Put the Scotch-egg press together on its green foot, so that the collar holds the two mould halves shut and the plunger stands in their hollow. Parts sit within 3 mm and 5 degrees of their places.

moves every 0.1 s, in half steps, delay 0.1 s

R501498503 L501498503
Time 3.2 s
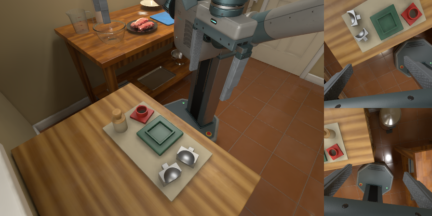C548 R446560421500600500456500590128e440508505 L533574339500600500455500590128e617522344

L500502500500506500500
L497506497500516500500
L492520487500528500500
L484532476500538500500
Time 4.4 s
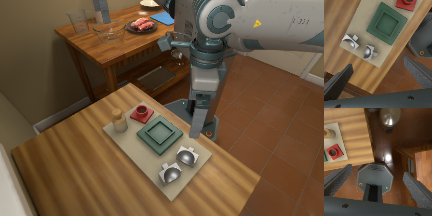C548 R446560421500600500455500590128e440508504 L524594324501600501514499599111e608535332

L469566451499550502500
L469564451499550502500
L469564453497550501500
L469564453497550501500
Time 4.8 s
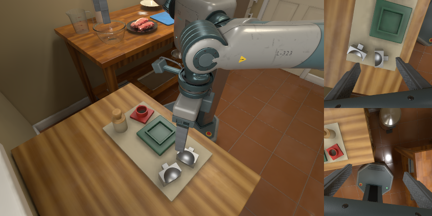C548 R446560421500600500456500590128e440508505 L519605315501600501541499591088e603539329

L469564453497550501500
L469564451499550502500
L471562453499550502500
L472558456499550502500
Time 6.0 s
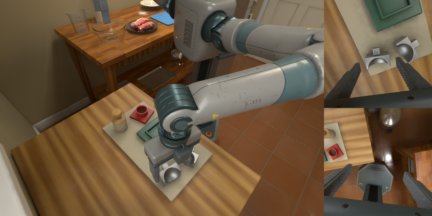C548 R446560421500600500456500590128e440508505 L509625300500600500585499552088e590543324

hold
hold
L503496505
L505494506
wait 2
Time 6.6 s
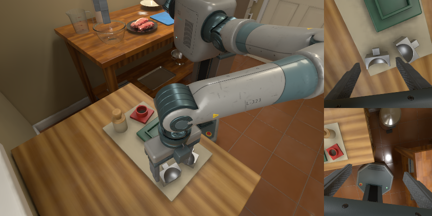C548 R446560421500600500455500590128e440508505 L509625300500600500585500552088e590543324

hold
L499512502
L499530502
L500544500
L500546500
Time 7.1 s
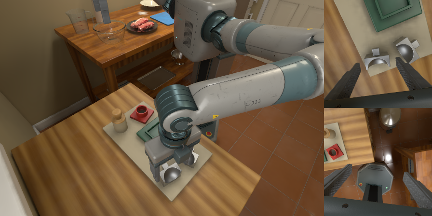C548 R446560421500600500455500590128e440508505 L509626300500600500585500552088e590544323

L500536500
L499524502499500502460
L501512503499500502460
L501506504499500502460
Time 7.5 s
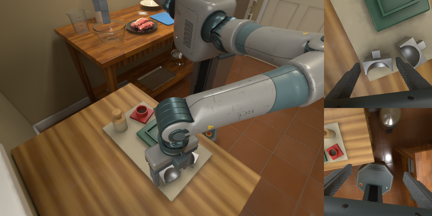C548 R446560421500600500455500590128e440508505 L509633300500600500585499552083e589546322

L501502503500500500490
L501502503500500500490
L501502503500500500490
hold
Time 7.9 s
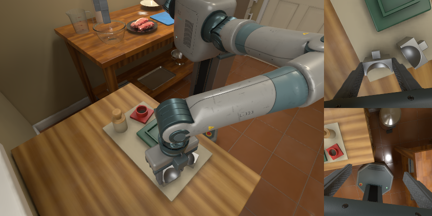C548 R446560421500600500455500590128e440508505 L509634300500600500585500552066e589546322

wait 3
L501488503
L501470504500498500500
L500442508500488500500
L497422516500474500500
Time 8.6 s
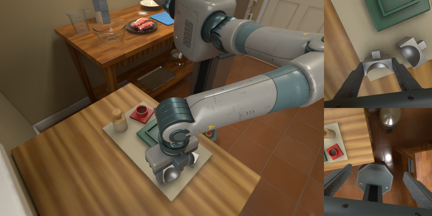C548 R446560421500600500455500590128e440508504 L509632300500600500585500553066e589546323

L494426525498462499500
L494444534500454500500
L491468541500452500500
L489484543500450500500
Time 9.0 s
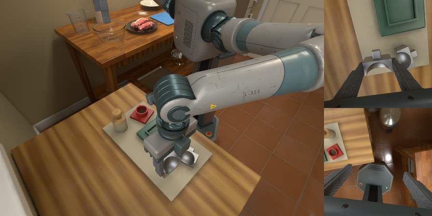C548 R446560421500600500456500590128e440508505 L508621304500600500572500570066e590541324

L488494546500450500500
L487496548500450500500
L489496549500450500500
L490496547500450500500
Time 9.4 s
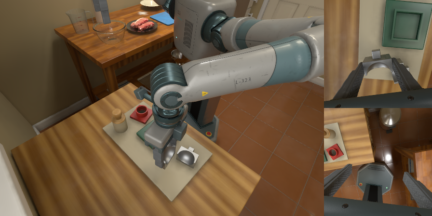C548 R446560421500600500455500590128e440508504 L506620311500600500549500587066e588537326

L490496547502450501500
L490496547502450501500
L489496549502448501500
L489496549500448500500
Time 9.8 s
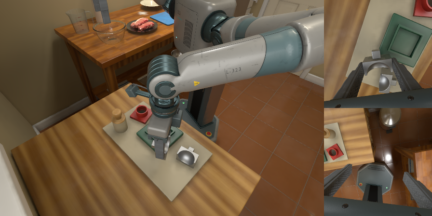C548 R446560421500600500455500590128e440508505 L504620318500600500522500598066e586533327

L489496549500450500500
L490496547500450500500
L488496546500450500500e476478509
L488496546500450500500e474476511
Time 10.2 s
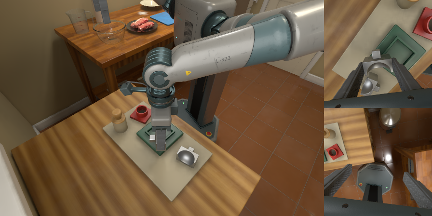C548 R446560421500600500455500590128e440508504 L501620325500600500493500600066e583528329

L487496548500450500500
L490496547500450500500
L490498545500448500500
L492498539500448500500
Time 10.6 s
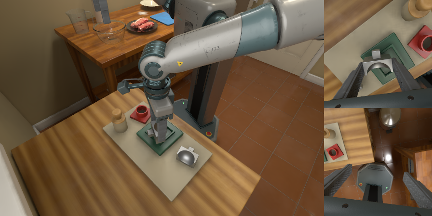C548 R446560421500600500455500590128e440508504 L499620333500600500465500594066e579523331

L493500529502450501500
L497504518500450500500
L499514510500456500500
L502520507500464500500
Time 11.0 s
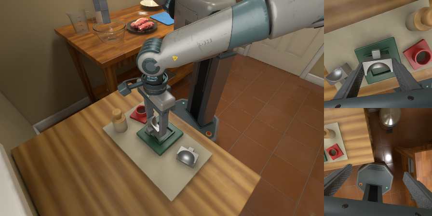C548 R446560421500600500455500590128e440508504 L498621337501600500439500579066e576519334

L501516504499476502500
hold
L501500503
hold
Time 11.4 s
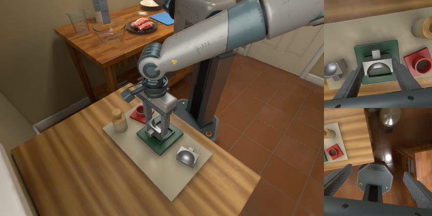C548 R446560421500600500455500590128e440508504 L498624337500600500429500570066e574518335

hold
hold
L501500503
L503504505
L503508505
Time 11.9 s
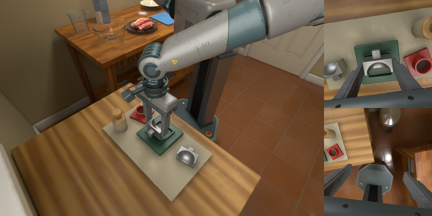C548 R446560421500600500455500590128e440508504 L498624337500600500429500570066e574518334

L503510505
L501510503
L501512503
L501512503
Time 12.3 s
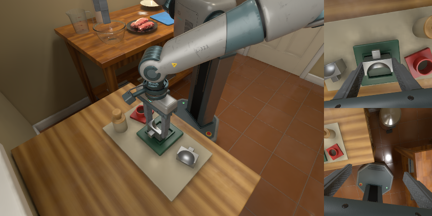C548 R446560421500600500456500590128e440508504 L498627338500600500429500570066e573518334

L501510503
L501508503
L501504503
L501502503
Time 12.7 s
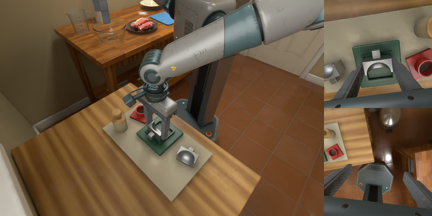C548 R446560421500600500455500590128e440508504 L498629338500600500429500570066e573519334

hold
hold
L501498503500500500520
hold
hold
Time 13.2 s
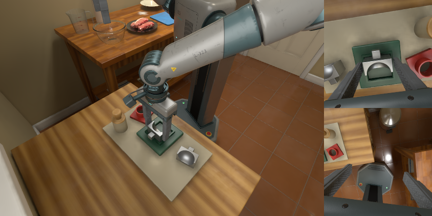C548 R446560421500600500455500590128e440508504 L498629338500600500429500570086e572519333

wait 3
L501494503
L501486503
L502474501
L510452495500498500500
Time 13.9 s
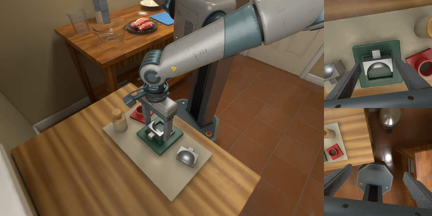C548 R446560421500600500455500590128e440508504 L498628337500600500429500570086e573519333

L522434484500494500503
L542432465500490500500
L565448447500484500500
L582476431501480498500
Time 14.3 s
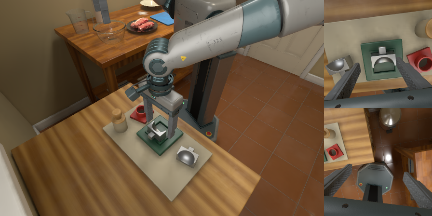C548 R446560421500600500455500590128e440508504 L502619334499600500426499568089e579518335

L593500422499478497500
L591526422499478497500
L583540429498480499500e568548490
L565542447498484499500
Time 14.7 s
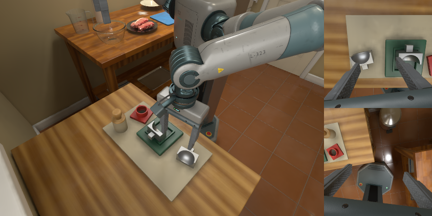C548 R446560421500600500455500590128e440508504 L517619321500600501419499558089e596524334

L545534464498488499500
L527520481
hold
L504500499
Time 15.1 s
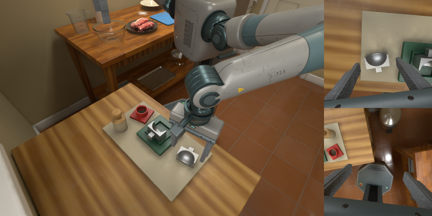C548 R446560421500600500456500590128e440508505 L524625315499600500415499553089e603530333

hold
hold
L501512503
L503528503
L503540503
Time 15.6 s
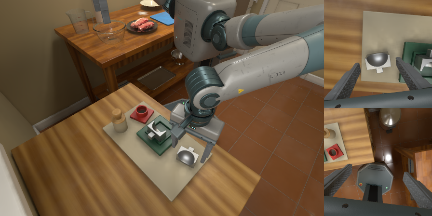C548 R446560421500600500455500590128e440508504 L524626315500600500415500553089e603530333

L501544503
L501534503
L501522503500500500460
L501510503500500500460
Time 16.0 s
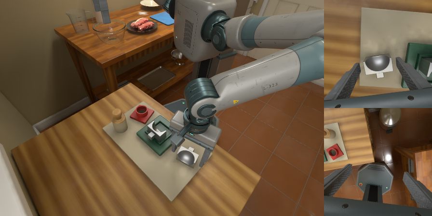C548 R446560421500600500455500590128e440508504 L524633315500600500415500553089e602533331

L501504504500500500460
L501500503500500500460
L501502503500500500490
L501500503500500500490
L501500503500500500490
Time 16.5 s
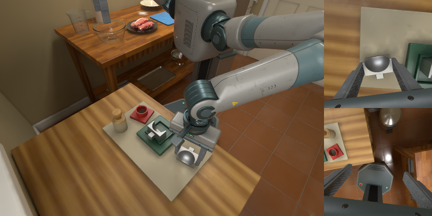C548 R446560421500600500455500590128e440508504 L524634315500600500415500553066e602534330

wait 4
L498492508
L493482515500502500500
R501498504 L485464529500506500500
L476446543498510499500
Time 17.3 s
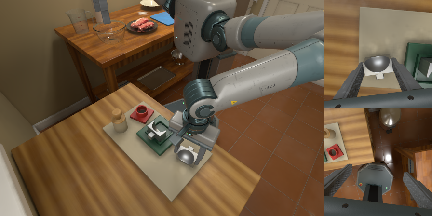C548 R446560421500600500455500590128e440508504 L524633316500600500415500553066e601534330

L464426560500514500500
L456414572500514500500
L452408581500516500500
L448412584500516500500
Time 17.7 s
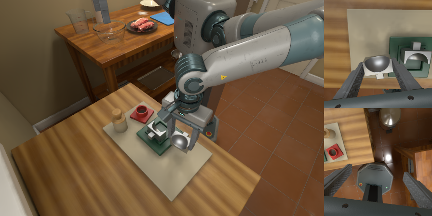C548 R446560421500600500456500590128e440508505 L517621325500600500419500559066e598527333

L448426584502516501500
L452446581502516501500
L459476571502514501500
L468504557502512501500
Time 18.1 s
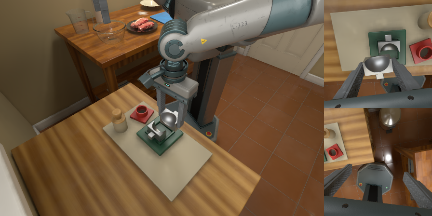C548 R446560421500600500455500590128e440508505 L509610338500600500425501566066e591517337

L479534540500510500500
L487554523
L494562513
L498560506
